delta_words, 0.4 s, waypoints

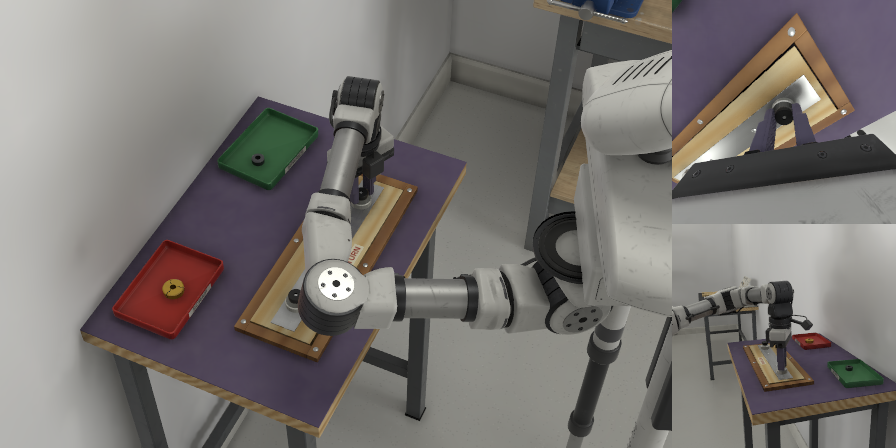R 4 1452 1336, -1 100 1, 79 0 61, 23. Base. Camera 1496, -2 75 66, 100 3 0

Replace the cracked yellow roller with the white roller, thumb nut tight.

R left 1 near 1 cw 1 open 17
